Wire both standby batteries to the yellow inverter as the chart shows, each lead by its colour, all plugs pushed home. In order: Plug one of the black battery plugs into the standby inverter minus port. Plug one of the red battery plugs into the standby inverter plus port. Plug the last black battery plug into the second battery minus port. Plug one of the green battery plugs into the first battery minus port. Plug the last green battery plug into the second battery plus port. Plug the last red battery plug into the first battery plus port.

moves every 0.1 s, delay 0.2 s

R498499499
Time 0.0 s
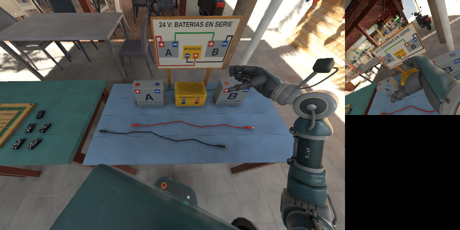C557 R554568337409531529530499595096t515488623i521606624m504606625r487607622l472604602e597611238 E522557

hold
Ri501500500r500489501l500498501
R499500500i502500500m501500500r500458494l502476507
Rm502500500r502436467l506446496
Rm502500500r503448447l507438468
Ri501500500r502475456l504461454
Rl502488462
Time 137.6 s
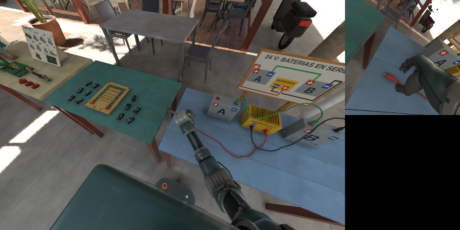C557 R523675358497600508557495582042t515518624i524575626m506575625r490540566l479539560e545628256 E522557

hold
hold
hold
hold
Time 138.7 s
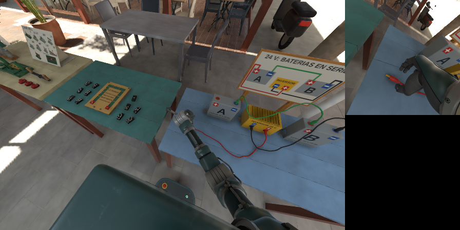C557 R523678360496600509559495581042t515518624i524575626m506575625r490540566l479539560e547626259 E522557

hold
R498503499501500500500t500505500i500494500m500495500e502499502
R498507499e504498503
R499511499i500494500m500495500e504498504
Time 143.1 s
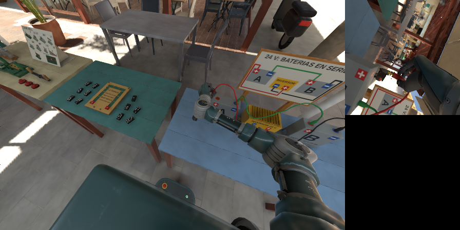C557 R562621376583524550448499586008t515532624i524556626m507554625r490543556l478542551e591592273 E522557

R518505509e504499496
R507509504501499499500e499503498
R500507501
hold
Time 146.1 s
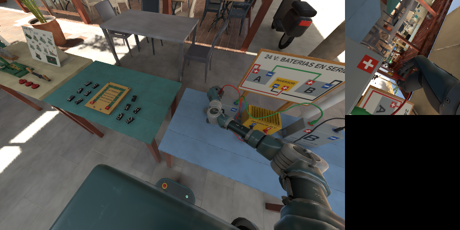C557 R575630382578509562438495578008t515532624i524556626m507554625r489543556l478542551e594595268 E522557

hold
R498501499
hold
hold
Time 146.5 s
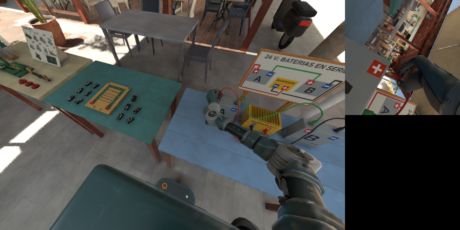C557 R575634382578509562438495578008t515532624i524556626m507554625r489543556l478542551e592596268 E522557

R499501500
R499504501
R499505500
R499505500
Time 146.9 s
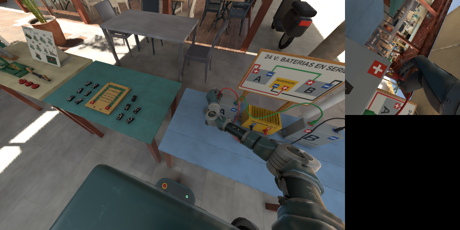C557 R575635382578509562438495578008t515532624i524556626m507554625r489543556l478542551e592596268 E522557

R499505499
R499505499
hold
hold
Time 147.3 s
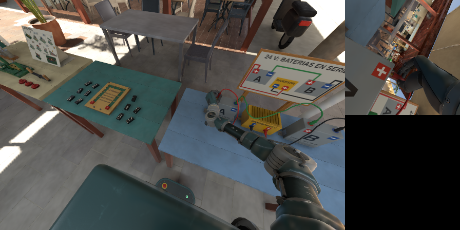C557 R575637382578509562438495578008t515532624i524556626m507554625r489543556l478542551e591597268 E522557

hold
R499504499t503524491i497487494m498489494
R498508499t504525491i497486494
R498511498
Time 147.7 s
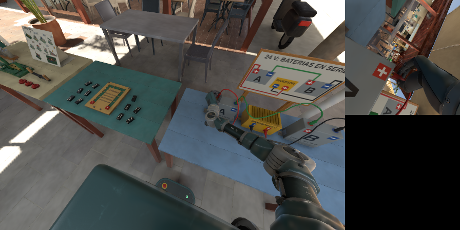C557 R575638382578508562438494578008t515532624i524556626m507554625r489543556l478542551e591598269 E522557

R499513497
R500512497
R500515496
R500516496
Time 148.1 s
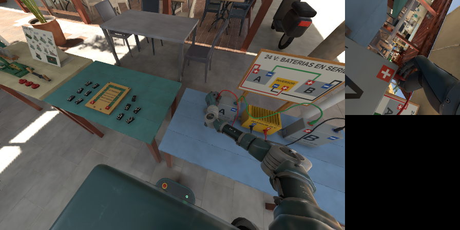C557 R575640383578508562438494578008t514532624i524556626m506554625r489543556l478542551e589599269 E522557

R500516496498500501500t505526490
hold
R500512496
R500512496
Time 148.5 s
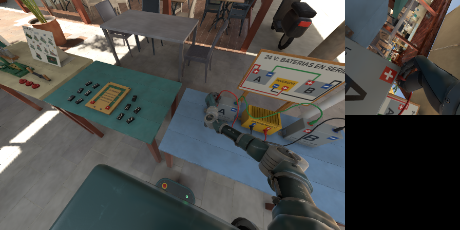C556 R576642383578507563438493578008t512532624i524556626m505555625r489543556l478542551e589600269 E522557

hold
R500511496t504519494i498489496m500491496
R499506497t501507499i499496499m500497499
R499501497t500499500i500501500m500501500
R499500498t500499500i500501500
R498500497t500498499i500501499m500502499
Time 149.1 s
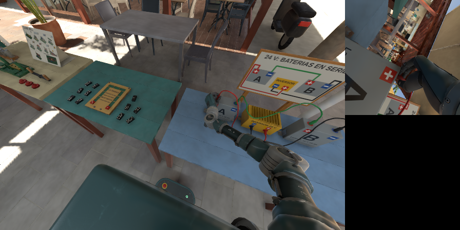C557 R575642383578508563438494578009t512532624i524557626m505555625r489543556l478542551e589600269 E522557

R493498494t500498500i500502500m500502500e502498500
R487495489t501495500i500507500m500507500r500499501l500499501e504498498
R479488481t502491500i499512499m500513499r500499502l500500503e506499494
R471482472t502487500i499516499m501517500r500498506l500499504e508500491
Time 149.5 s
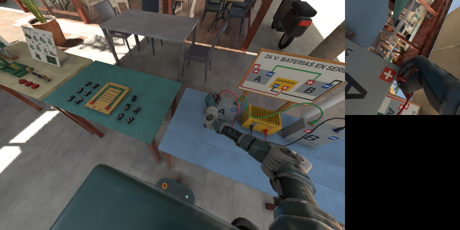C557 R573641380578509562438494578014t512530624i524560626m505559625r489543556l478542551e589600268 E522557

R467477465t502484500i500517499m501518500r500499504l501498506e509501489
R466474462t502482500i500517500m501517500r501498504e508501489
R468472461t501486500i500514500m500514500r501498503l501500502e507500490
R471471463t501493500r500499503l501500502e506500492
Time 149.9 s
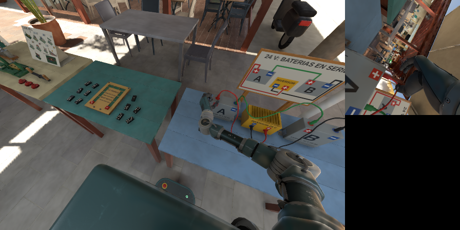C557 R562633368577509563438495578048t514515624i524578625m506578625r490541561l478540556e593599264 E522557

R477474468m500504500r500500502e504501494
R482478474e503501496
R487484481r500501501l500499501e501501497
R491489487r500501501e501500498
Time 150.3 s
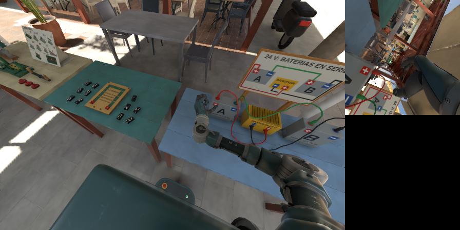C557 R551622354577509563438495578070t515504624i524589625m506589625r490539564l479540559e596600261 E522557

R495494493r500501501e501499499
Rr500500501
hold
hold
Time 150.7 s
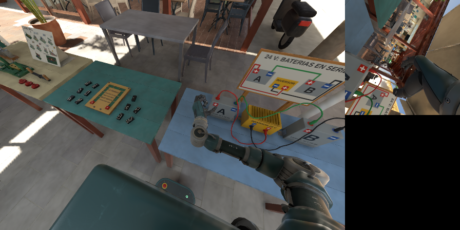C557 R548618349578509562438495578070t515505624i524589625m506589625r490540565l479539560e596600260 E522557

hold
hold
R498500500
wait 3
E492500
E469500
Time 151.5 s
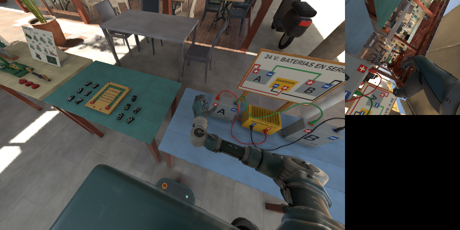C557 R548618349578509562438495578070t515505624i524589625m506589625r490540566l479539560e596600260 E522557

E440500
E420500
R499500499 E422500
E445500
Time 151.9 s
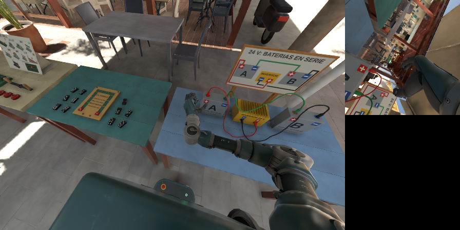C557 R531618355568509573427495568070t515505624i524589625m506589625r490540566l479539560e591600274 E514557

hold
hold
hold
hold
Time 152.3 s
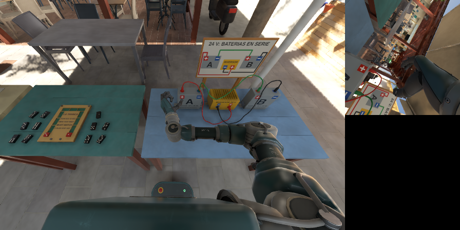C557 R502619359549509587413495550070t515505624i524589625m506589625r490540566l479539560e579600293 E500557

hold
hold
hold
hold
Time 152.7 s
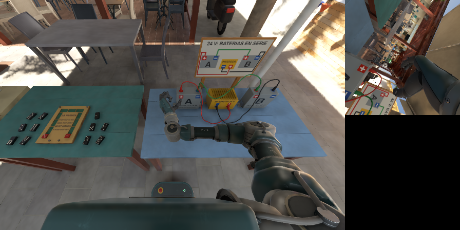C557 R501619359549509587413495549070t515505624i524589625m506589625r490540566l479539560e579600294 E500557

hold
hold
hold
hold
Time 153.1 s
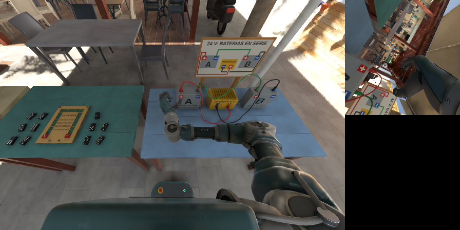C557 R501619359549509587413495549070t515505624i524589625m506589625r490540566l479539560e579600294 E500557

done
